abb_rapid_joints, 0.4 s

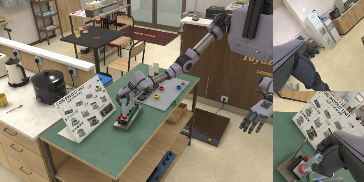R joints 44 10 37 -19 -52 48, 677 -447 172, 1 1 -100, 71 -71 0, 21, tips 15 29 124, 22 64 125, 5 65 125, -12 43 56, -28 40 51. L joints 0 12 138 7 -80 11, 470 293 367, 34 -3 -94, -94 -3 -33, 96, tips 15 12 123, 26 -105 124, 5 -106 125, -16 -106 122, -40 -102 103. Torso joints 669. Base. Camera 1389 680 1116, -50 -68 -53, -80 60 -3
T_ROB_R: MoveAbsJ [43.8,10.1,36.8,-18.6,-52.4,47.9], vmax, fine, tool0;
T_ROB_R: g_MoveTo 21.0;
T_ROB_R: Set_thumb [15.3,28.7,123.8];
T_ROB_R: Set_index [22.0,64.3,125.4];
T_ROB_R: Set_middle [5.0,65.0,124.7];
T_ROB_R: Set_ring [-11.8,43.2,55.6];
T_ROB_R: Set_little [-27.8,40.3,50.9];
T_ROB_L: MoveAbsJ [0.0,11.7,137.6,7.1,-80.5,11.0], vmax, fine, tool0;
T_ROB_L: g_MoveTo 96.0;
T_ROB_L: Set_thumb [15.0,12.0,123.1];
T_ROB_L: Set_index [25.9,-105.4,124.4];
T_ROB_L: Set_middle [5.0,-106.2,125.3];
T_ROB_L: Set_ring [-16.1,-106.3,121.7];
T_ROB_L: Set_little [-39.7,-102.0,103.2];
Set_torso [668.8];
Set_base [0.0,0.0,0.0];

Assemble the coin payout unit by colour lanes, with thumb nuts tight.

T_ROB_R: MoveAbsJ [44.2,10.0,35.2,-19.1,-51.3,48.5], vmax, fine, tool0;
T_ROB_R: g_MoveTo 5.8;
T_ROB_R: Set_thumb [17.0,44.8,118.9];
T_ROB_R: Set_index [21.0,55.8,123.0];
T_ROB_R: Set_middle [5.0,56.8,121.6];
T_ROB_R: Set_ring [-11.6,42.8,56.0];
T_ROB_R: Set_little [-27.4,39.6,50.6];
Set_base [-0.2,-0.1,0.0];
